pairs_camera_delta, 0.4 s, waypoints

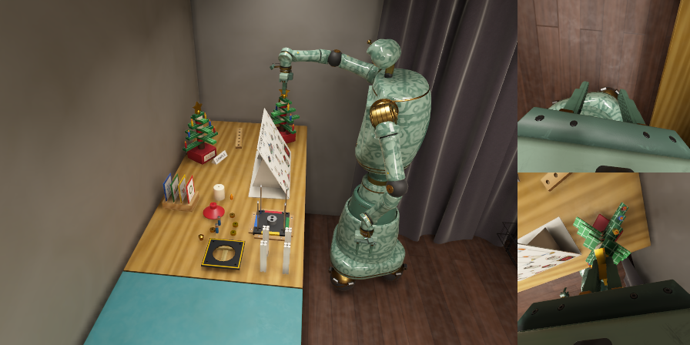R 151 -479 2212, -1 83 56, 27 -54 80, 11. L 550 425 1967, -1 92 39, -96 -11 24, 54. Base. Camera 1954, 0 -83 -56

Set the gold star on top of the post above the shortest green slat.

R: position x=+1 y=+1 z=+1 rotation rx=-0.8 ry=+23.4 rz=+15.3 grip=-10 | L: position x=-30 y=-5 z=-20 rotation rx=+0.0 ry=+4.0 rz=+4.4 | base forward=+0 left=+0 turn_left=+0.0
